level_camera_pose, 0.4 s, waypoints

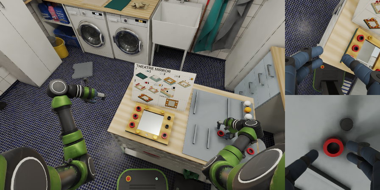R 533 921 297, 1 100 -2, 46 -2 -89, 48, tips 0 -33 145, 12 32 147, -12 32 147. L -249 680 407, 19 94 28, 98 -21 5, 32, tips 0 25 146, 12 -24 147, -12 -24 146. Base. Head 0 57. Camera 967, 0 84 54, 100 0 0
R633730324501600498546498411048t500500500i500500500m500500500 L438670352519594528598479505032t500500500i500500500m500500500 B500500500 E500500

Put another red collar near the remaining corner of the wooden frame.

R634735325i500501500
